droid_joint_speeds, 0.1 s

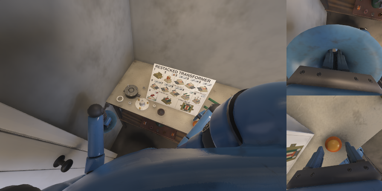R joints 62 -9 120 0 -111 -163, 216 -472 44, 0 0 -100, -98 -19 0, 67. L joints -12 -3 116 0 -113 151, 400 146 53, 0 0 -100, -65 -76 0, 13. Torso joints 706. Base. Head -17 57. Camera 97 -21 798, 52 -16 -84, -30 -96 0

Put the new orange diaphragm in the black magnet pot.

[-0.03, -0.03, -0.18, 0.00, 0.21, 0.03, 0.32, 0.00, 0.00, 0.00, 0.00, 0.00, 0.00, 0.81, 0.000, 0.000, 0.000, 0.00, 0.00, 0.00]
